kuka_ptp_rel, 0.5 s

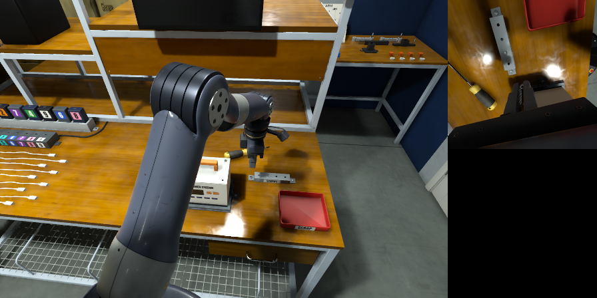R joints 22 49 68 1 65 -118, 561 -196 118, -2 2 -100, -99 -11 2, 8. Torso joints 575. Base. Camera -9 -187 710, 72 11 -68, 13 -99 -3

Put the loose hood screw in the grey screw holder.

PTP_REL {A1 1.13, A2 9.60, A3 -8.03, A4 -0.05, A5 -1.72, A6 3.38}
GRIP(0.0)
